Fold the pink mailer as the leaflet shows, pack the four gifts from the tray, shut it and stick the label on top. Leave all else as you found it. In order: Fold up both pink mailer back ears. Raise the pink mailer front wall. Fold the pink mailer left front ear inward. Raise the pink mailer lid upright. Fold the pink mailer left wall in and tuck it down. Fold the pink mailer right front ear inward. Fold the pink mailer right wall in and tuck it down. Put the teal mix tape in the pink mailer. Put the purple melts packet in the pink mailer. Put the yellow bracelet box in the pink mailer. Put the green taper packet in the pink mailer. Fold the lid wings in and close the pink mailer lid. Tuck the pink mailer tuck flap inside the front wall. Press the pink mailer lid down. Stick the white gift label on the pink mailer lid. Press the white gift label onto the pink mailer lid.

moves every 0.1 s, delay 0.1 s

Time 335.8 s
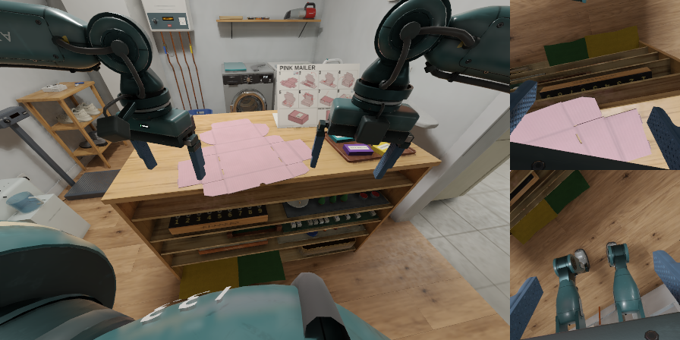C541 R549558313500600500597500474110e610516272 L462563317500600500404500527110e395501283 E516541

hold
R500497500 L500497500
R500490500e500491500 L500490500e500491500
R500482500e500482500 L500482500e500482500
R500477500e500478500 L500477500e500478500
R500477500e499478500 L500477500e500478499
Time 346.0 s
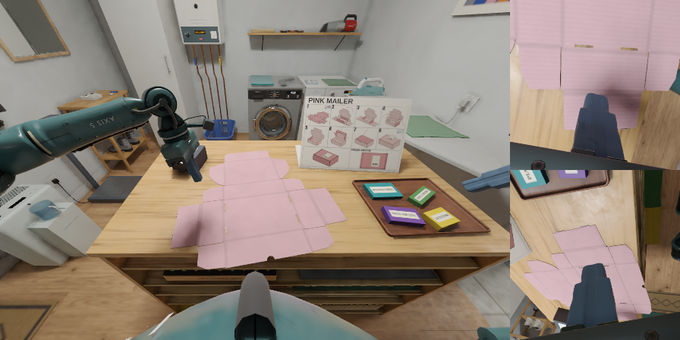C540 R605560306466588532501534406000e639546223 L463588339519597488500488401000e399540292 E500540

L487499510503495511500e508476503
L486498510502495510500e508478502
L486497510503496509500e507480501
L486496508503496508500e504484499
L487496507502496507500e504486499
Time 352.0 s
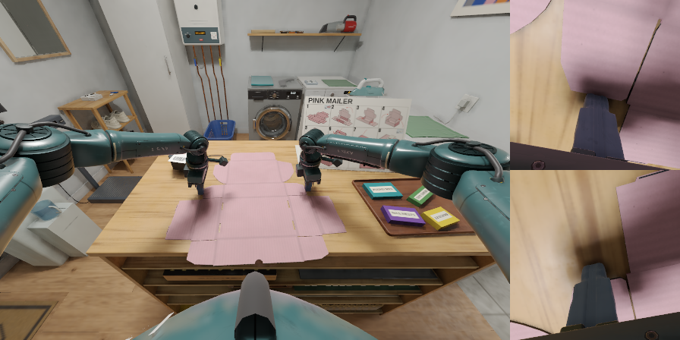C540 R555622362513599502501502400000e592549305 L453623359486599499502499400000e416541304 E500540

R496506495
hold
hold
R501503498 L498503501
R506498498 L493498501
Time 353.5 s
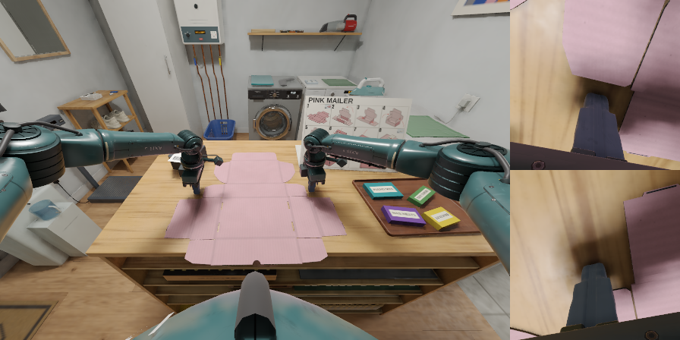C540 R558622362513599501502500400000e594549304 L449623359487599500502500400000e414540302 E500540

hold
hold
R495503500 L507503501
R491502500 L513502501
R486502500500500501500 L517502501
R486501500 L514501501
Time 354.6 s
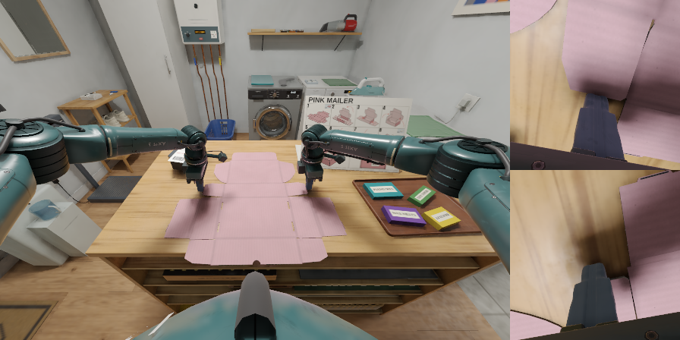C540 R555617362509600500501500400000e593547304 L453619359491600499503500400000e416539303 E500540

R481481499499499522500 L518480501500501478500
R480481500499500525500 L520480501500500475500
R474484500499500526500 L526483500501500475500
R467491500500500525500 L533490500501500475500
R462500499500500523500 L537498501500500476500
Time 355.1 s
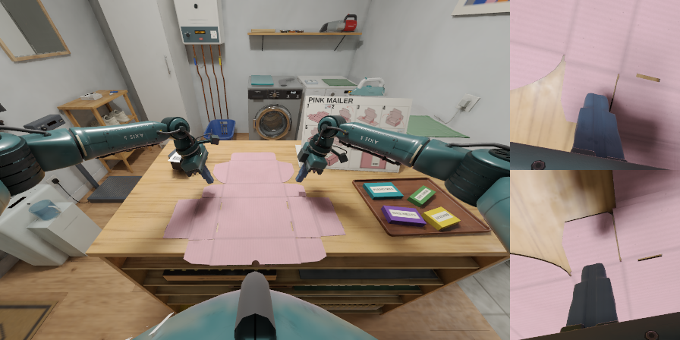C540 R540607361462593499502500400000e601551300 L468609359538593501502500400000e405543297 E500540

R462512499499500515500 L537511502500500485500e510516506
R466522500 L533522502
R474525499 L525525500
R485523499 L515523500
R492518499 L509518500
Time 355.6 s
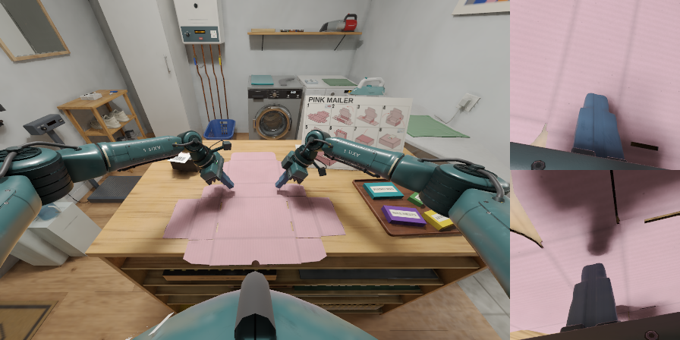C540 R524616361450587498502499400000e595558301 L483617359550587500501500400000e411550300 E500540

R495511500 L505511500
R496492500501500498500 L503493500500500502500
R496476499500500496500e500480504 L504475499500500504500
R497467495500500495500e502475504 L504466495500500505500
R498471486500500494500 L503468488500500505500
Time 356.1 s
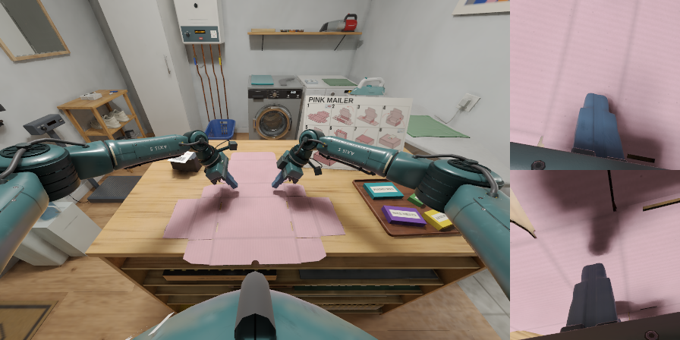C540 R521613360454589499502500400000e593557303 L486614359546589501502500400000e414549302 E500540

R501489472500500493500 L501481473499500504500
R503504463501500494500 L499494459499500504500
R503507473500500496500 L498501452500500505500
L499501454500500504500
R500501499 L499501472
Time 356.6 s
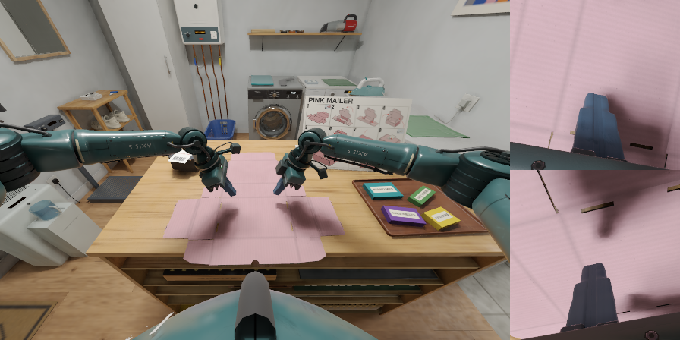C540 R522610347463593499502500400000e600551301 L486608340538592501502501400000e406539298 E500540

hold
L500500499
hold
R504500502500500499500 L497501502499500501500
R521501509500500491500 L483503511499500507500
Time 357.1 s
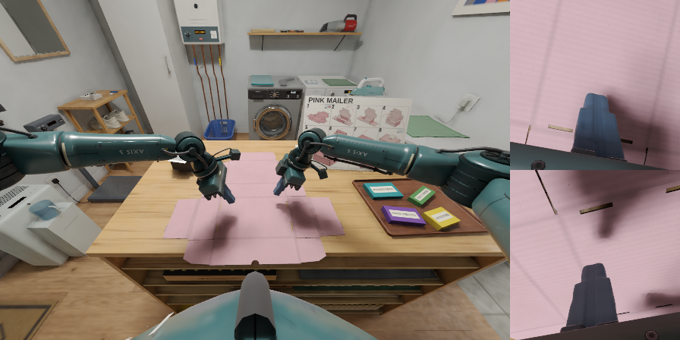C540 R522610347463593499502500400000e600551300 L486608335537593501502500400000e403538296 E500540

R539502516501500483500 L469505521500500514500e506490503
R546502519501500479500 L462506525500500516500e509490505
R548503519500500478500 L460506525500500516500e509492505
R547503519500500479500 L459507525500500517500
R544505518500500481500 L460506525500500517500
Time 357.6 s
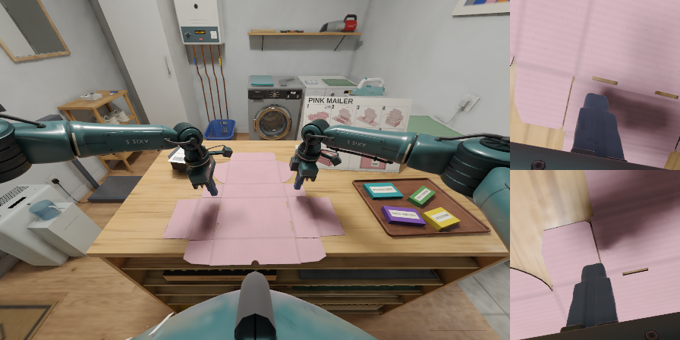C540 R544612356495600500502500400000e598545302 L468611347513599500502500400000e407535298 E500540

R533514515500500487500 L462507524500500516500
R521521510501500493500 L464510522500500514500
R509516505 L474517516500500509500
R502506501500500499500 L484522511500500505500
R500504500 L493520505
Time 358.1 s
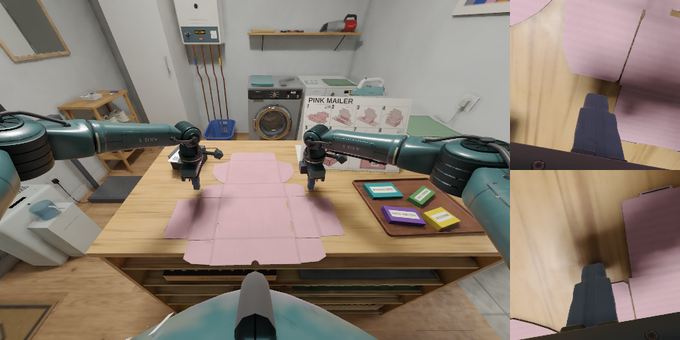C540 R557619362512599500502500400000e594546304 L450617358489599499502499400000e413536301 E500540

R500509500 L498514501
R500511500 L500511500
R500510500 L501510500
R500506500
R500505500 L500505500
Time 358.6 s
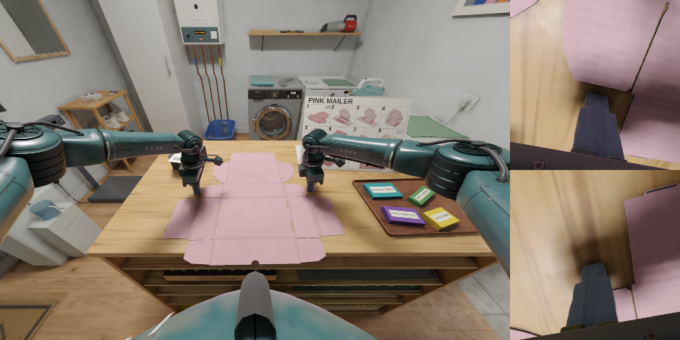C540 R557622362512599500502500400000e593548304 L449623359488599500502500400000e414540303 E500540

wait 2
R495505500 L505505500
R491505500 L509505500
R486505500 L513505500
R484506500500499501500 L515505500
R487506499 L513505499
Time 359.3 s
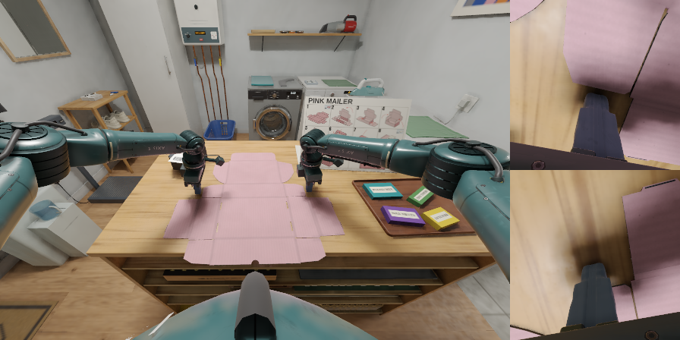C540 R556622362514599500501500400000e592549305 L450623359487599499503500400000e416540304 E500540

R490506499
hold
hold
R493503499 L506503499
R493500499 L506500499
R493496499 L507496499
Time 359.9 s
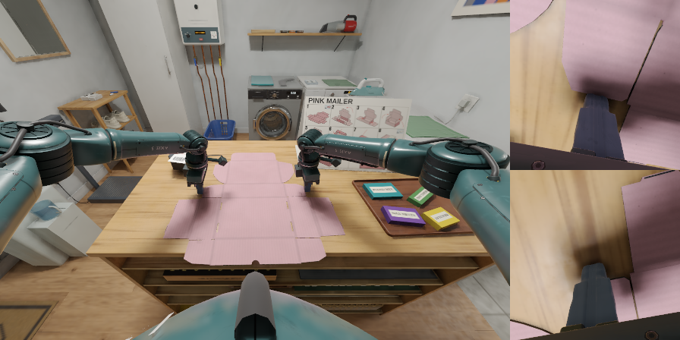C540 R554622362514599501502500400000e591548305 L452623359486599499502500400000e417540304 E500540

R493492499500499503500 L507491499
R491486499500499507500 L509486500501500493500
R489483499499500512500 L511483500501500488500
R484481499499500519500 L516480500501501482500
R482482500500499522500 L518480500500501479500
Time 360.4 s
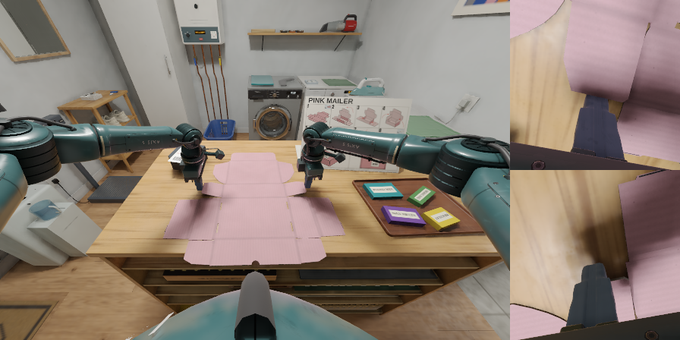C540 R552614362500600500502500400000e596546303 L454616359500600500503500400000e411538301 E500540

R485490500500499515500 L515489500500501485500
L507498500500500493500
L502500500
hold
R498500499
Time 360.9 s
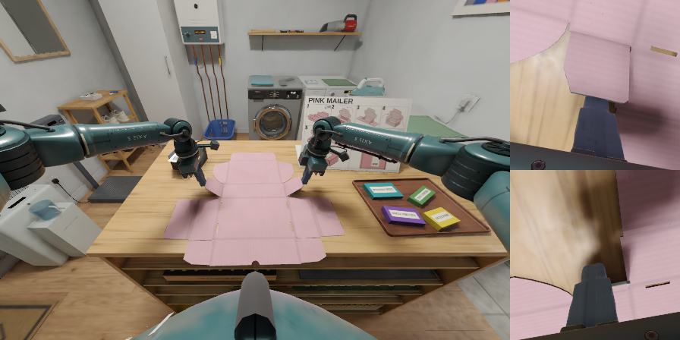C540 R549612362487599500502500400000e599547301 L457613359514599500502500400000e408539299 E500540

R496499499500500503500 L503499500500500498500
R486494499500500511500 L513493500500500490500e495500496
R475489499499500520500e508507494 L525488500501500480500
R466491500499500525500 L534490501501500476500
R461499500500500524500 L538498502500500476500
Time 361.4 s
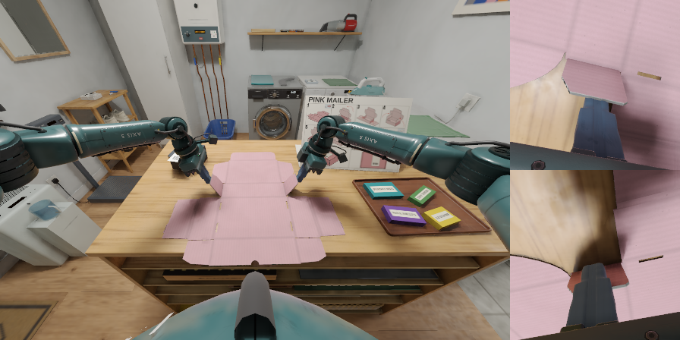C540 R541608361466594499502500400000e601549300 L465609359534594501502500400000e406540297 E500540

R461513499500500515500 L537512502500500485500
R466521500 L533521501
R475524499 L526525500
R485524499 L516524500
R491520499 L509519500
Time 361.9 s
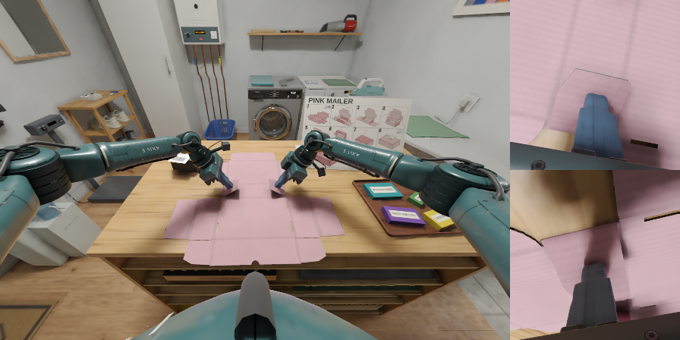C540 R524617361450587499502500400000e595558302 L483618359550587501502500400000e411549300 E500540

R495512500 L505512501
R495496500500500498500 L504494500500500502500
R493481499499499496500 L506479499499500504500
R494469495500500495500 L505467496500500504500
R497470486501500494500 L504467488500500504500
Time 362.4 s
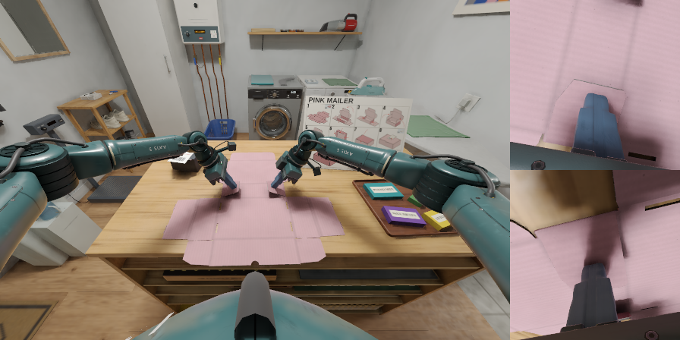C540 R521614360454589498503500400000e592557303 L485615359546589501502500400000e413548301 E500540

R501488471500500493500 L501480473500500505500
R504504463500500494500 L499494459500500505500
R504507473500500496500e513496494 L498500452499500504500
Re504496498 L498501453499500504500e485486489
L499501472
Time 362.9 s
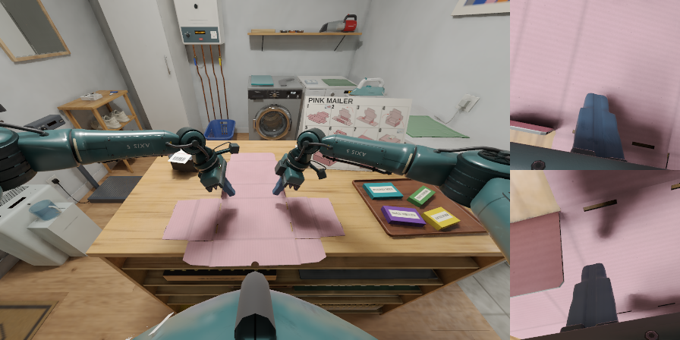C540 R521610347463593499502500400000e599550301 L486608340539592501503500400000e406538298 E500540

hold
L500501500
hold
hold
hold
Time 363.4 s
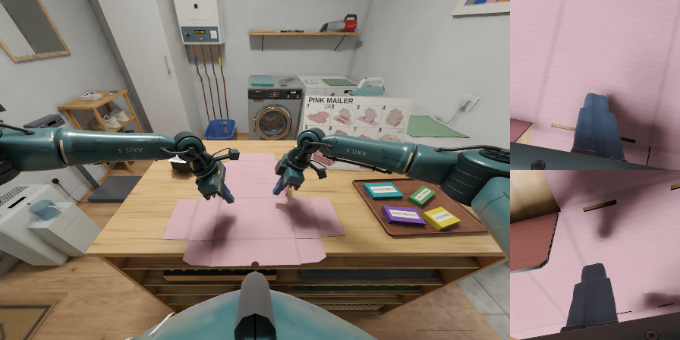C540 R521610347463593499502500400000e599550301 L486608336537593501503500400000e404536296 E500540

hold
R498503499500500494540 L505500482506499505540
R496506499501500487540 L511501463512498510540
R496506499501500485540 L512500456514497512540
R497507499500500486540 L511501457514497512540
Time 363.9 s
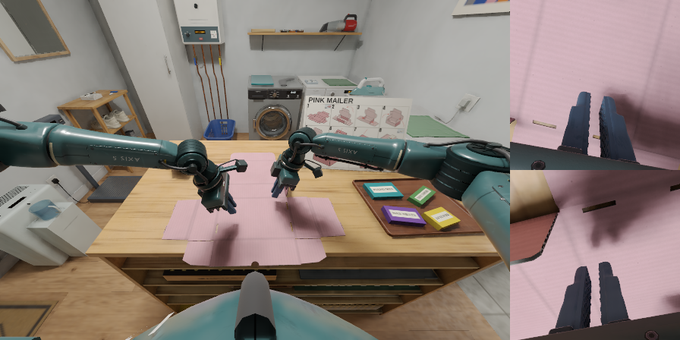C540 R520612347474597500503500400015e596548303 L489608326528595513504512401015e405531296 E500540

R498510499500500491540 L512502457513497512536
R500512499500500497540 L512501458513497512500
R501513500500500500540 L511502458514497512500
R501514500500500500540 L511506461513496511500
R499513500500500500535 L508517471510497508500
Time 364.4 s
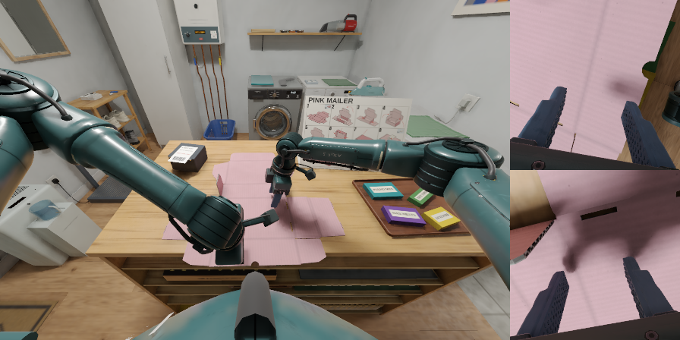C540 R520618347485599499502500400060e589548306 L495608302506592539503539408056e425523304 E500540

R499511500 L505527483506498506500
R500511500 L502533494503499503500e529523506
R500511500 L500532502e513520503
R500512497 L500520511
L500506517
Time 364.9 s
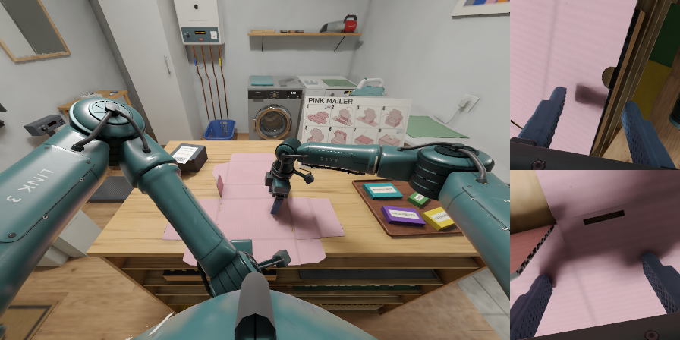C540 R520621348484599500502500400090e588551306 L498623297498588547502547412056e447534310 E500540

L500493515
L500484509
L500477509
L500472514
L500471523
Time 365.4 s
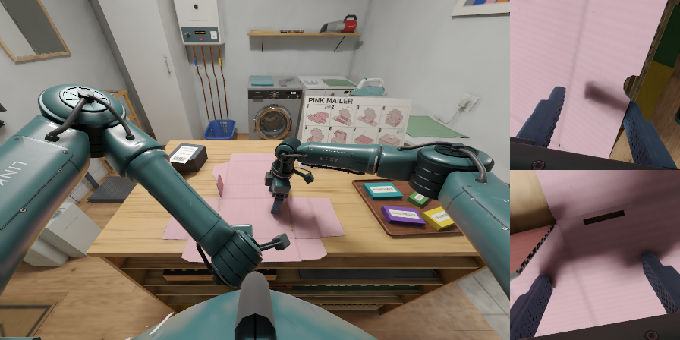C540 R520621348484599500502500400090e588551306 L497616303498589546502546411058e442529309 E500540

R500512497500499500500 L500473530e483476492
L500479535
L500486535
L500495535
L500504535
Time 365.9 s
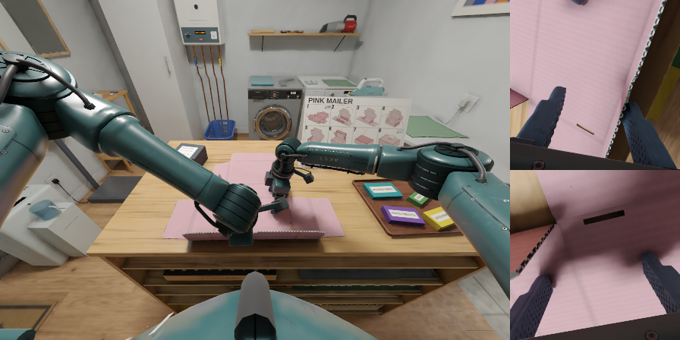C540 R520621348484599500502500400090e588551306 L497605317498589546502546411057e434520306 E500540

L500510530
L499512522
L499509513
L498504503499500499500
L489501484493500499500e488496496
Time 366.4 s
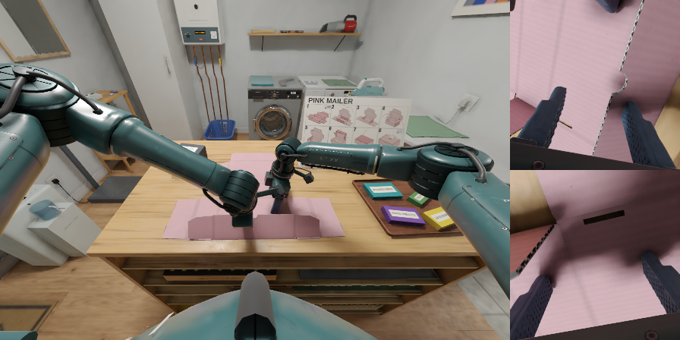C540 R520621348484599500502500400090e588551306 L497608328499589546502546411056e432523306 E500540

L477500468486500500500e476492491
L465504471485500500500
L457509481487500500500
L454512488489500500500
L454512492491500500500
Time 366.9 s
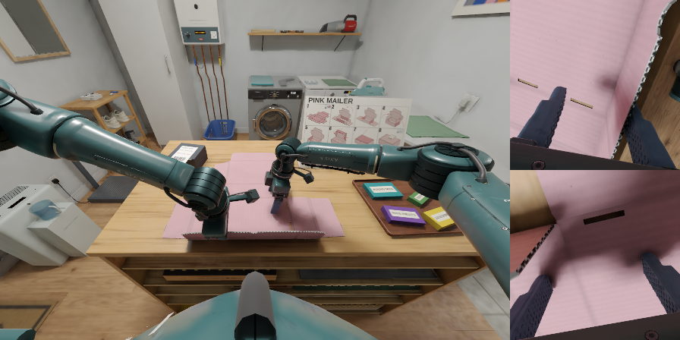C540 R520621348484599500502500400090e588551306 L480610315500597525502525403056e416522300 E500540

L454512496494500500500
L458510499497500500500e460514473
L475506500498500500500e474513482
L491503501
hold
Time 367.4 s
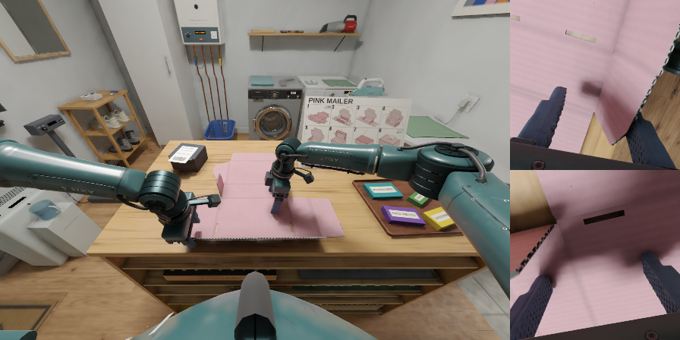C540 R520621348484599500502500400090e588551306 L461615313500599517502517401056e395528288 E500540

hold
hold
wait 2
L501501502
hold
hold
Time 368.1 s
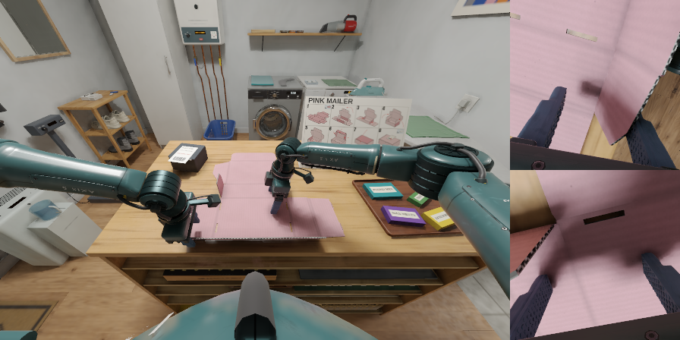C540 R520621348484599500502500400090e588551306 L461616314500599517502517401056e395528288 E500540

L500500501
hold
L500501506500500500488
L499502515
L500503522
L503503525500501500500
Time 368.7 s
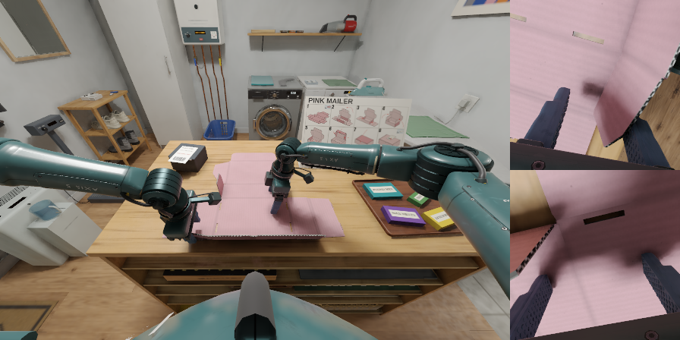C540 R520621348484599500502500400090e588551306 L460616316500599517502517402045e395529288 E500540

L509503523
L518502521
L526502517e526499519
L532503511
L535503504
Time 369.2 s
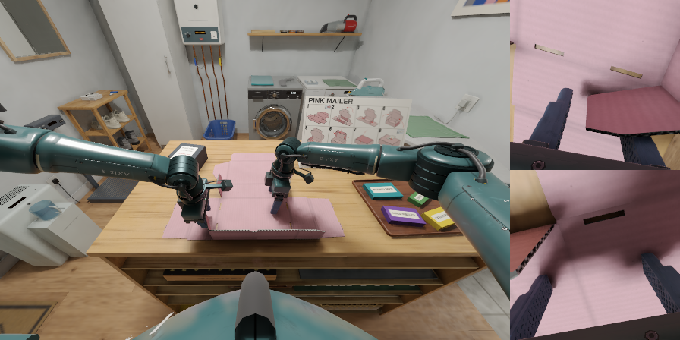C540 R520621348484599500502500400090e588551306 L469617328500599517501517401044e407529298 E500540

L534503496
L531504489
L527504484500500500500
L519503487
L508502494
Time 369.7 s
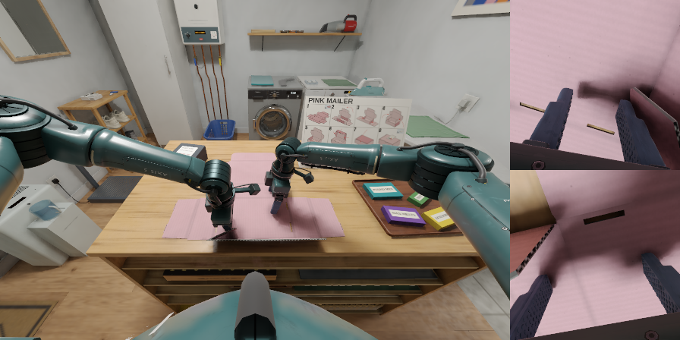C540 R519621348484599500502500400090e588551306 L486618324500598517501517402044e420531304 E500540

L510497499501500500500
L523490500502500500500e522493506
R501509497 L526479498504500500500e522485504
R500504497500500500500 L516467494507500500500
R500490497 L506463486509500500500
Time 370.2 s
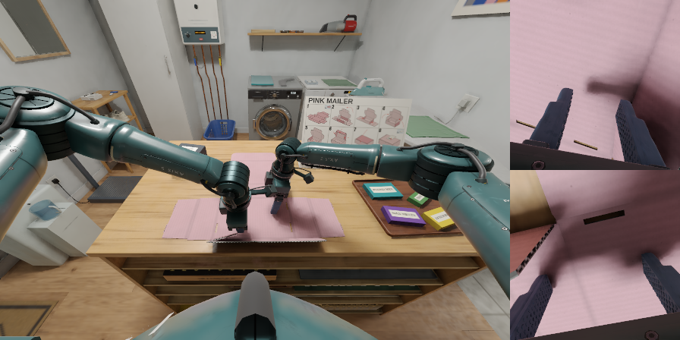C540 R519621347484599499502500400090e588550306 L495614322500598521501521402044e427528306 E500540

R500470497 L502467476510500500500
R500454500 L501481468510500501500
R500450501 L500498462511500501500
R506455504499503503500 L500513471509500500500
R516464509498507507500 L500523490
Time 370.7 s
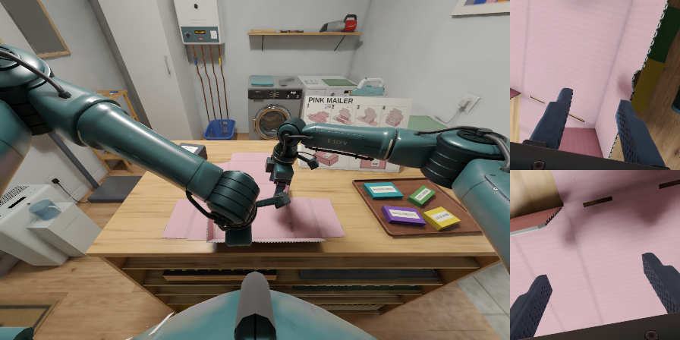C540 R520604347485599500502500400091e590542306 L497600308499592540501540408044e432517304 E500540

R528475514497511512500e528495487 L500529504501499500500e510516507
R536486519496514516500 L500529510
R540492521496515518500 L500521508
R540496521495516518500 L499510503
R540495521495516518500
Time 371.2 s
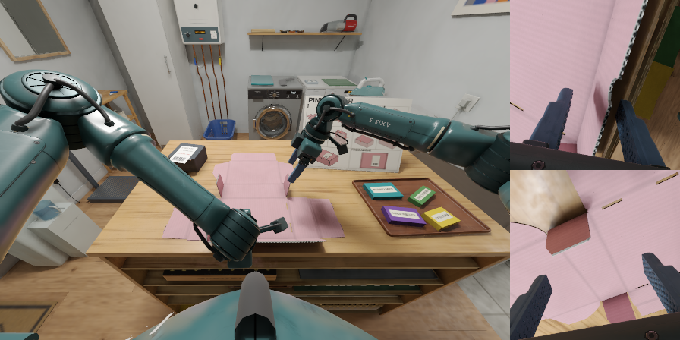C540 R535591355461592500481492402091e605542298 L497614308499590544502544410044e437525307 E500540

R541495521495516518500 L500500500
R540495521496516518500
R540495521496516518500
R531496516496512514500
R515499508498506506500
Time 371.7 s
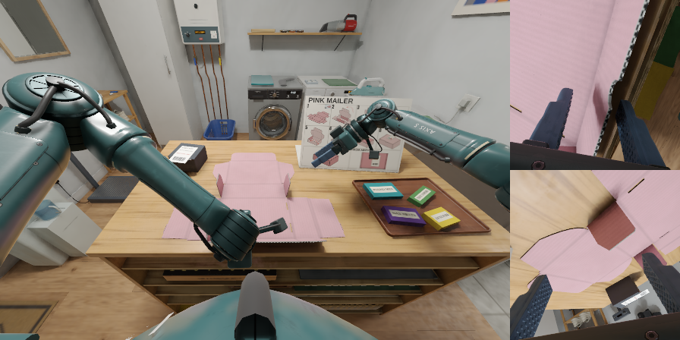C540 R557587367433573509459472413091e614549290 L497614308499590544502544410044e437525307 E500540

hold
hold
R500500500500500500500
R500500500
hold
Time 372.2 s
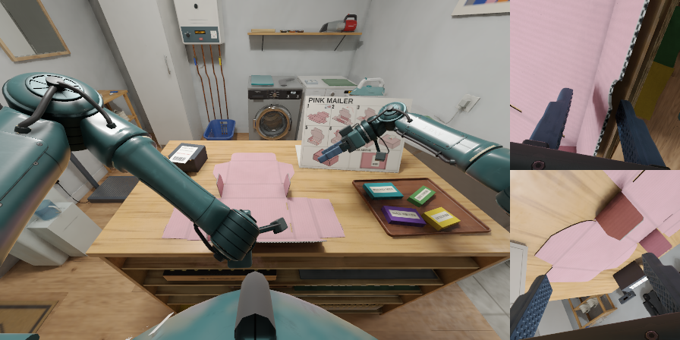C540 R561587369429570511456468416091e615550289 L497614308499590544502544410044e437525307 E500540

hold
R499501499 L500500499
hold
L500500499
hold
hold
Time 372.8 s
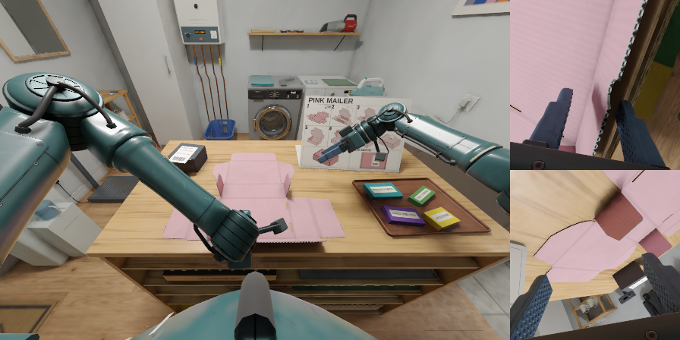C540 R561587369429570511456468416091e615550289 L497614307499590544502544410044e437525307 E500540

R496504504492511506480 L500501500500500500460
R492507509483522513500 L500501500500500500460
R491509512480526515500 L500500500500500500460
R491509512480526515500
R490508510480526515500
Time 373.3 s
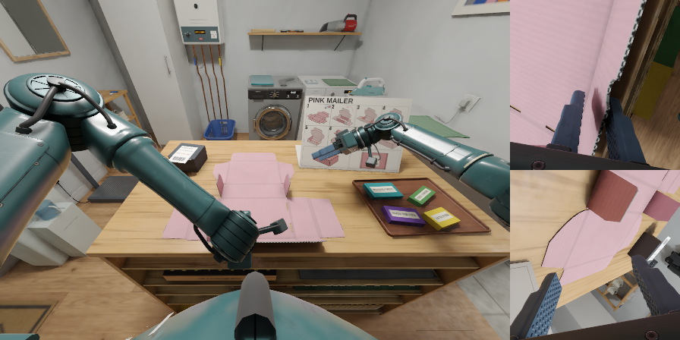C540 R558590373422560518442441444071e615554289 L497614307499590544502544410017e437526307 E500540

R491508510480526515500e503505497 L500497501
R492509511480526515500 L501483502
R491508511480525515500 L502467503500501500500
R491508510480525515500 L503459504
R492510510482524513500 L503458505e490472488
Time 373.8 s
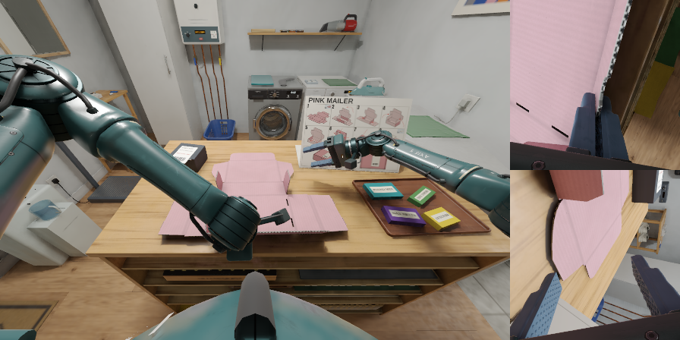C540 R552595379420548536449414501071e616557287 L497604308499590544501544410003e435520306 E500540

R494518508489515508500 L503458505e490473487
R496527505496505503500 L502462504e490478488
R496531504 L501477503500501500500
R494528504
R486518508
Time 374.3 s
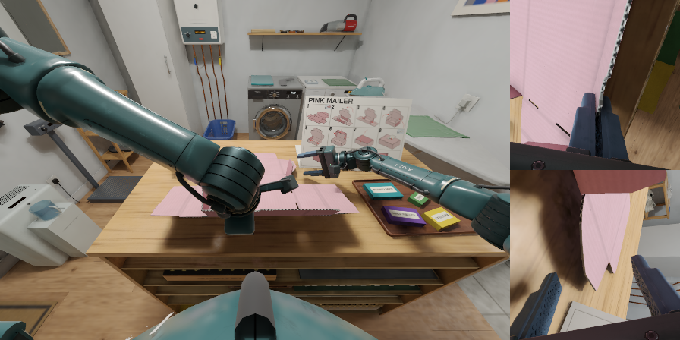C540 R549609382422545544461411523071e611565289 L498587311499590543500543410002e430508300 E500540

R477507511 L500500500
R471502512
R472501510
R473500507
R474499504
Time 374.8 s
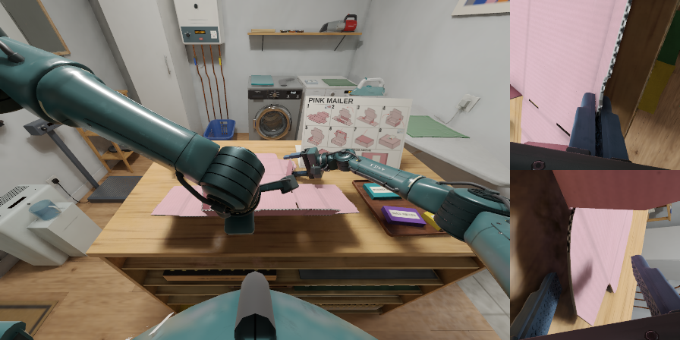C540 R536611388422545544461411522071e603567294 L498587310499590543500543410002e430508300 E500540

R474499502
R476500501 L500503500
R486500500 L501516499
R495500500 L501530498
L500536497
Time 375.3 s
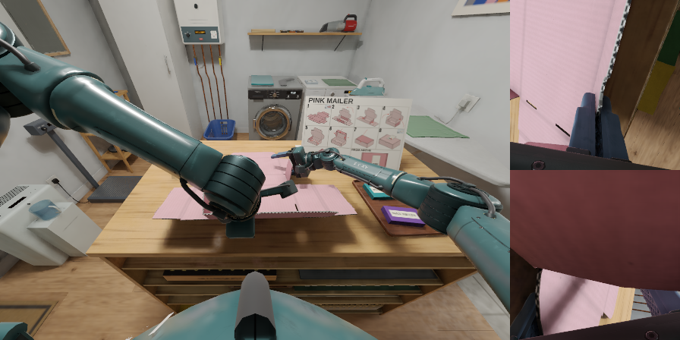C540 R525611388423546544460411523071e597567298 L498592310499590543501543410002e431510301 E500540

L500537497
L500537497
L500534497e511520508
L500526497e510515505
L500516498e506510503
